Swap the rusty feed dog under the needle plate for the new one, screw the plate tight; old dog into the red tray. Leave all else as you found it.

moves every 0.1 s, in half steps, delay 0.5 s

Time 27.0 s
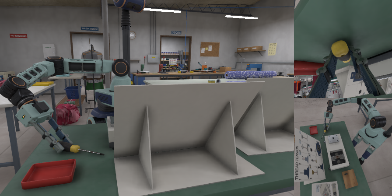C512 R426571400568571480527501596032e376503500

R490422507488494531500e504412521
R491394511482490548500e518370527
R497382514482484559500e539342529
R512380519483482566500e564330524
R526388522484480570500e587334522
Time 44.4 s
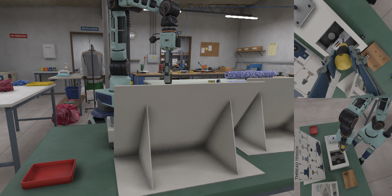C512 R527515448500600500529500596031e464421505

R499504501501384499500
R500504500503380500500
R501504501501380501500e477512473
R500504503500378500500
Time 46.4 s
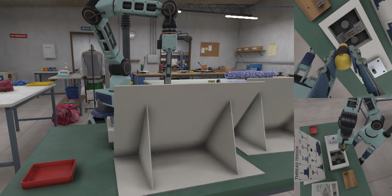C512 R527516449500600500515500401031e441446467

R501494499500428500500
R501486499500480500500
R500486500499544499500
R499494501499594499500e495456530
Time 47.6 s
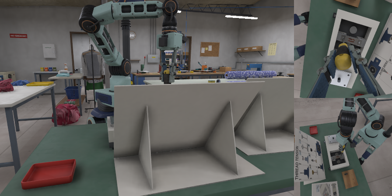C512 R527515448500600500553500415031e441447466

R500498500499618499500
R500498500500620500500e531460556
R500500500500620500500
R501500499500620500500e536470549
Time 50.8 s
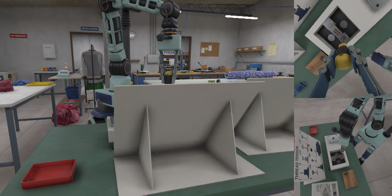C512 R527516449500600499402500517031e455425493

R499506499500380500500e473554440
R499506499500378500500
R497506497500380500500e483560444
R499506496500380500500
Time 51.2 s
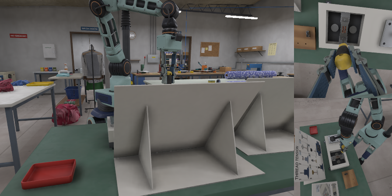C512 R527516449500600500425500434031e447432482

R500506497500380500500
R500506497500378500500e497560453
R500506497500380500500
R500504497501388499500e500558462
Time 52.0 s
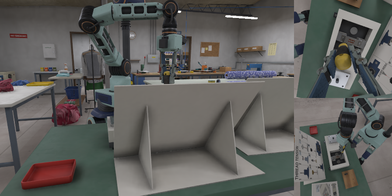C512 R527516448499600500587500451031e440458458

R499500501500614500500
R499500501500620500500e500444541
R499498501500618500500
R499500501500620500500e507444548
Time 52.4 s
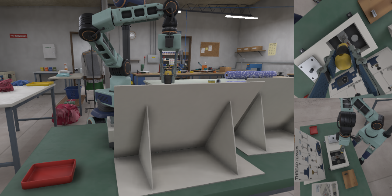C512 R527515448500600500599500484031e441459457

R501500501500618500500
R501500501500620500500e517448553
R500498500497620500500
R500498500497620500500e524452557
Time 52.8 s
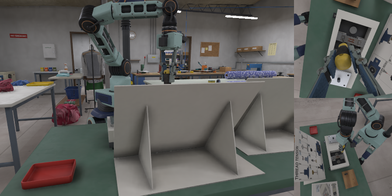C512 R527514448500600500563500422031e440451463

R501498501500618500500
R501500499500618500500
R501500499499618499500e535466555
R500500500499620499500
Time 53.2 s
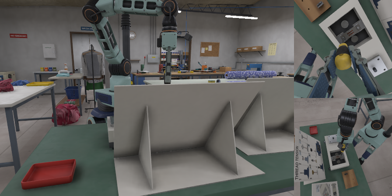C512 R527515449500600501478501402031e443439474

R500500500500618500500e533476546
R501498499500618500500
R500498497499616501500e530484535
R500498497497618500500
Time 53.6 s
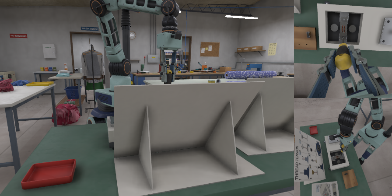C512 R527515448500600500410500456031e450429486

R499500499499618499500e521490525
R500500500499620499500
R499500499500620500500
R500500500500610500500
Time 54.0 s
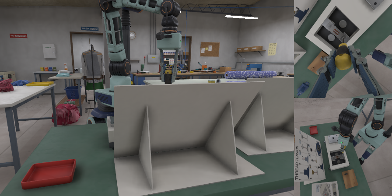C512 R527515448500600501415500553031e459423498

R500500500499568501500
hold
R500500500500504500500
hold
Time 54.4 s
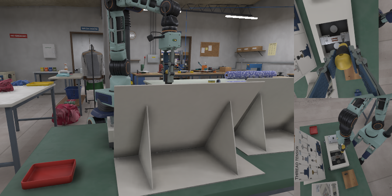C512 R527515448500600500477500597031e462421503

hold
R499508501
R499514501500492500500
R500512500500450500500e488506484
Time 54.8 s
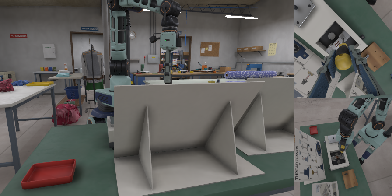C512 R527515448500600500529500596031e465420505

R500506500500406500500e482506478
R500506500503384500500
R500506500501380499500
R499506501500378500500e477510475
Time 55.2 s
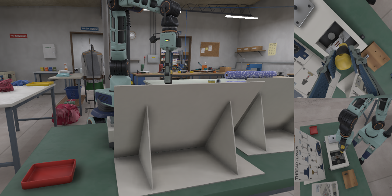C512 R527516448500600500529500596031e465421504

R499506501500378500500
R499506499503378500500e468518461
R499506499503382500500e466522455
R499506501501380501500e462526451
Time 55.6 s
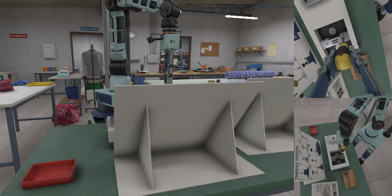C512 R527516448500600500473500596031e462421501

R499506501500380500500
R497506500501378499500e462536442
R497506497503378500500
R499506499503378500500e466550435
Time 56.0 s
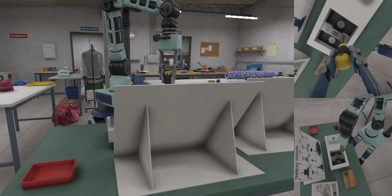C512 R527516448500600500404500528031e455425494

R499506499500380500500
R499506499500380500500e472556438
R497506497501378499500
R499506496503378500500
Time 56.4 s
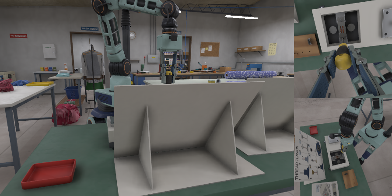C512 R527516449500600499412500452031e449429486

R500506497501378499500e486562444
R500506497500382500500
R500504497500380500500e494562453
R500504497501380499500
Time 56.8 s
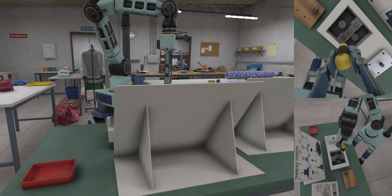C512 R527516449500600499482499402031e443440473

R500504497501390499500
R501494499501430499500
R500486500500482500500e500508494
R500488500499544499500e495482513
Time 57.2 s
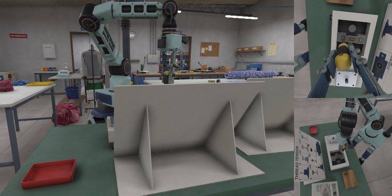C512 R527516449500600500566500425031e440451462

R499494501499592499500e495458530
R499498501500616500500
R499500501500620500500
R500500500500618500500e503446544
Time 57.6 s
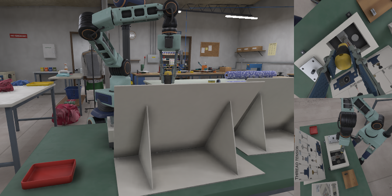C512 R527515448500600500599500489031e441461456

R500500500500620500500
R501500501499618499500e511448550
R501498501499620499500
R500498500500618500500
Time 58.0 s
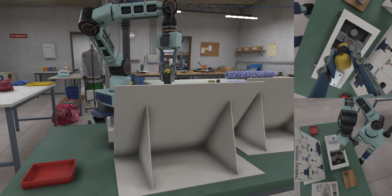C512 R527514448500600500578500437031e440453461

R500500500500620500500e525454556
R503500500500618500500
R500500500500618500500e533460555
R500498500500618500500
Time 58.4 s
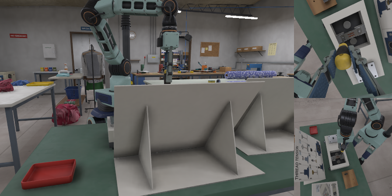C512 R527514449500600500489500401031e443439475

R500498500499616499500e534470550
R501498499497618500500
R500500497499618501500
R501500499500618500500e529486533
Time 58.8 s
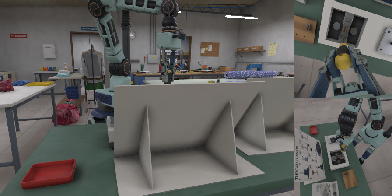C512 R527514449500600501415500447031e450429487

R499500499499618499500
R497500500500618500500
R500498500500618500500e517494517
R500500497499618501500
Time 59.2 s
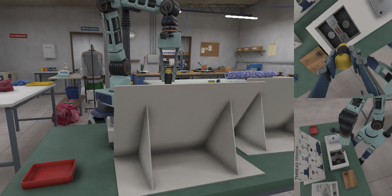C512 R527514448500600500402500522031e455424495

R499500499499610501500
R501500501500568500500
R500500500500524500500
R499500499500504500500
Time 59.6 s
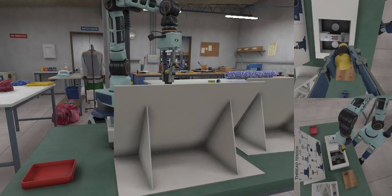C512 R527515448500600501466500594031e462421503

hold
hold
R500508500
R500514500500492500500
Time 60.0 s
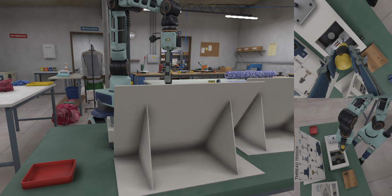C512 R527515448500600500529500596031e465421505

R500512500500452500500e489504488
R500504500500408500500e483504485
R500504500501388499500
R500506500500384500500e481506480
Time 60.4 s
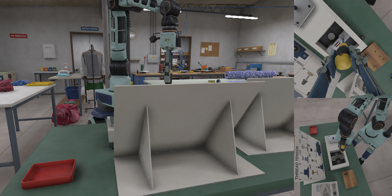C512 R527515448500600500529500596031e464421505

R499506501500384500500
R499506501500382500500e474512472
R499506499500384500500
R499506499500382500500e467518460
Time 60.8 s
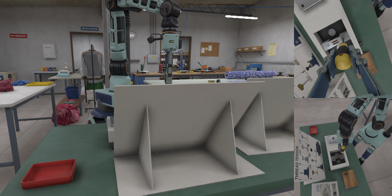C512 R527516448500600500484500599031e463421502

R499506499500382500500
R497506500500382500500e463528450
R499506499500382500500
R499506499503382500500
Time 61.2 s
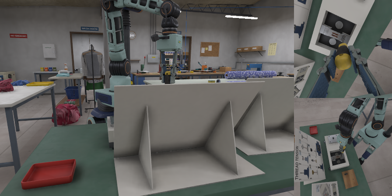C512 R527516448500600500409500542031e457424496

R499506499503382500500e465546440
R497506500500384500500
R497506500500382500500e470554440
R497506497500382500500
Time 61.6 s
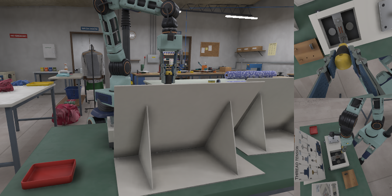C512 R527516449500600499405500468031e451427489

R499506496501384501500
R500506497501384501500e487558446
R500506497500382500500
R500506497500388500500
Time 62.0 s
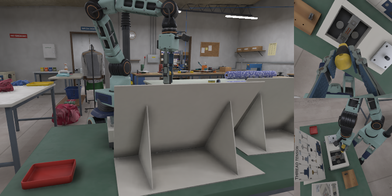C512 R527516449500600499475499403031e443439474

R500506497500430500500e495538472
hold
R499506499
hold
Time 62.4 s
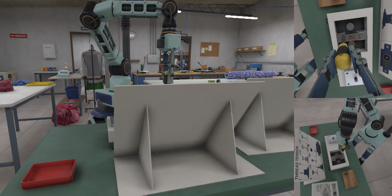C512 R527516449500600500548500412031e441447466

R500504500
R501496499500498500500
R500486497500504500500
R500486494500534500500
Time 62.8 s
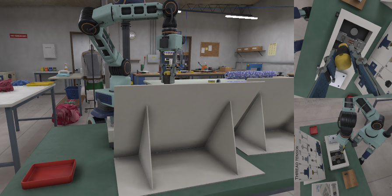C512 R527516448500600500579500439031e440455460

R503492492499568499500
R505498487499592499500e508460531
R503500486500604500500e512458533
R502500484500610500500e516458537
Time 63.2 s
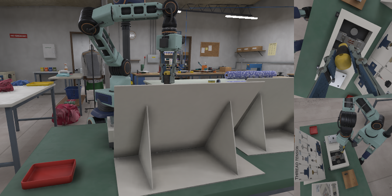C512 R527515448500600501579500438031e440454460

R505500485500610500500e520458539
R505500485500610500500e523458539
R505500485499610499500e526460539
R505498485497610500500e527466537
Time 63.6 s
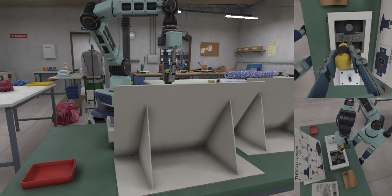C512 R527514446500600500537500407031e441448465

R505498485499610501500e532470533
R506500483500610500500e533472532
R506500483499608499500e530476529
R505500485499608499500e529482528
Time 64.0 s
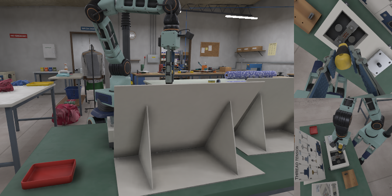C512 R528514443500600501456501410031e446439473

R503500483499610499500e531484523
R505500482499610499500e529488519
R503498483499610501500e528490515
R503498483499610501500e528492512
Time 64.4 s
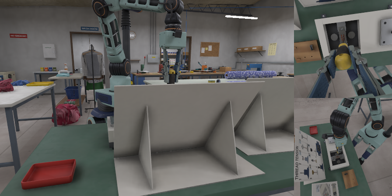C512 R530514439500600500402500482031e454431482

R503500483500612500500e527494511
R503500483499612499500e524496508
R503500483499610499500e522498506
R503500483497600500500e521498505
